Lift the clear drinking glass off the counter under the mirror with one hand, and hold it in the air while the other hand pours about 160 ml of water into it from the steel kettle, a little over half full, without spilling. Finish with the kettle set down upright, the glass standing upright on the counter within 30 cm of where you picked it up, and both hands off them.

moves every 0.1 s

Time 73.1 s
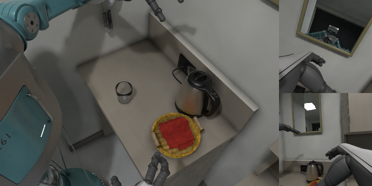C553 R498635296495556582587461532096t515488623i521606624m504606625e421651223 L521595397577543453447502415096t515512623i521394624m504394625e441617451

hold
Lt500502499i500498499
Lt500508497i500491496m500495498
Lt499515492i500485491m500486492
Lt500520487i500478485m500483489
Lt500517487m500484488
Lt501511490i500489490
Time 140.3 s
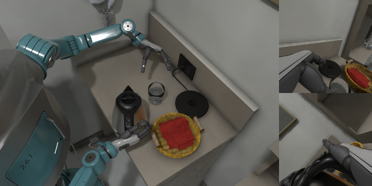C553 R494694366519492598598499481000t565595580i523580605m505584611e431690261 L517692428511563423401500486096t515512623i522395624m504393625e420673440

Rt498501501
hold
hold
R499504497498500500500
R499506493495500500500
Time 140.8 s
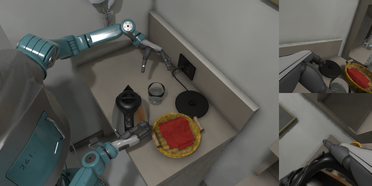C553 R494696366519494598598499481000t563596580i523580605m505584611e431690261 L517692428511563423401500486096t515512623i522395624m504393625e420673440

R498505487495500500500
R498502483497499500500t501500499
R497501481498499501500
R497501480499499501500
R497500477
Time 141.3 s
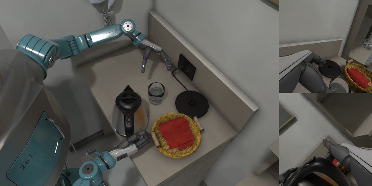C553 R493697356518499598598499482000t564596580i523580605m505584611e430690251 L517692428511563423401500486096t515512623i522395624m504393625e420673440

R496499474
R494496472499499500500
R493494472e498491468
R491490472498498500500e499487467
R490488472498497500500e497486467
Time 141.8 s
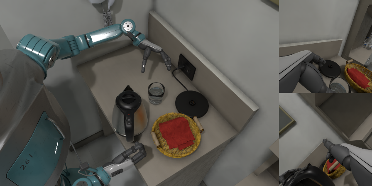C553 R489694341516502599599499484000t564596580i523580605m505584611e428686236 L517692428511563423401500486096t515512623i522395624m504393625e420673440

R489487473498497500500
R490488476498497500500
R493491483
R496495489499499500500
R498498495
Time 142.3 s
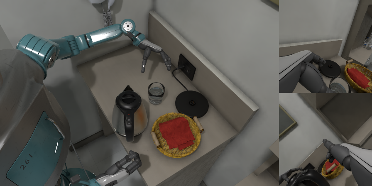C553 R484690332513505599599499487000t564596580i523580605m505584611e426680223 L517692428511563423401500486096t515512623i522395624m504393625e420673440

hold
hold
hold
hold
hold
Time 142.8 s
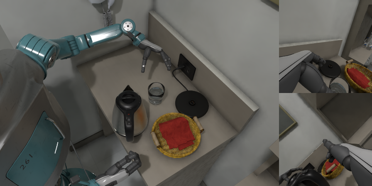C553 R484690331513505599599499488000t564596580i523580605m505584611e426679223 L517692428511563423401500486096t515512623i522395624m504393625e420673440

R501501500
hold
hold
hold
hold
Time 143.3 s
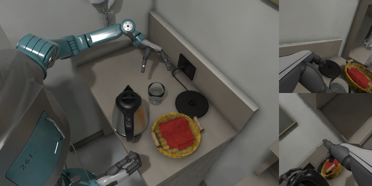C553 R485690331513505599599499488000t564596580i523580605m505584611e426680223 L517692428511563423401500486096t515512623i522395624m504393625e420673440

hold
hold
hold
hold
hold
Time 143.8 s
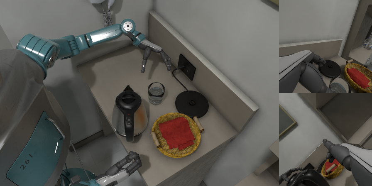C553 R485690332513505599599499488000t564596580i523580605m505584611e426680223 L517692428511563423401500486096t515512623i522395624m504393625e420673440

hold
hold
hold
hold
hold
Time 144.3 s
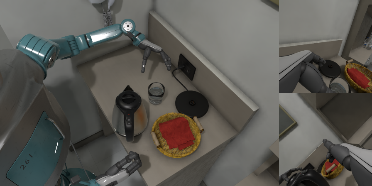C553 R485690331513505599599499487000t564596580i523580605m505584611e426680223 L517692428511563423401500486096t515512623i522395624m504393625e420673440

hold
hold
hold
hold
hold
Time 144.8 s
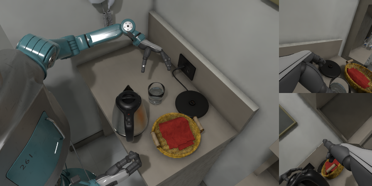C553 R485690331513505599599499487000t564596580i523580605m505584611e426680223 L517692428511563423401500486096t515512623i522395624m504393625e420673440

hold
hold
hold
hold
hold
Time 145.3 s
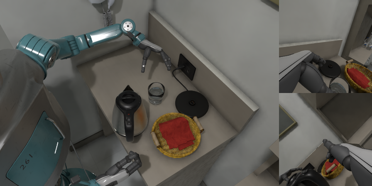C553 R485690331513505599599499487000t564596580i523580605m505584611e426680223 L517692428511563423401500486096t515512623i522395624m504393625e420673440

hold
hold
hold
hold
hold
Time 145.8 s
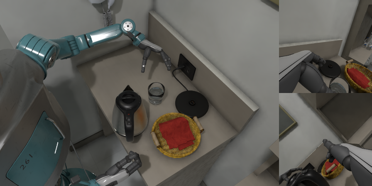C553 R485690331513505599599499487000t564596580i523580605m505584611e426680223 L517692428511563423401500486096t515512623i522395624m504393625e420673440

hold
hold
hold
hold
hold
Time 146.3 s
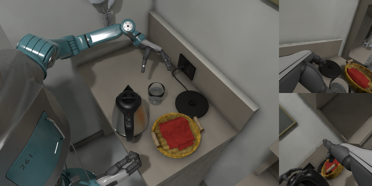C553 R485690331513505599599499487000t564596580i523580605m505584611e426680223 L517692428511563423401500486096t515512623i522395624m504393625e420673440

hold
hold
hold
hold
hold
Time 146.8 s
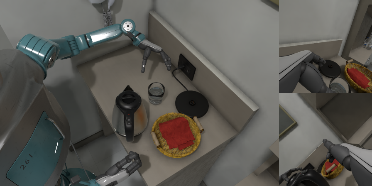C553 R485690331513505599599499487000t564596580i523580605m505584611e426680223 L517692428511563423401500486096t515512623i522395624m504393625e420673440

hold
hold
hold
hold
hold
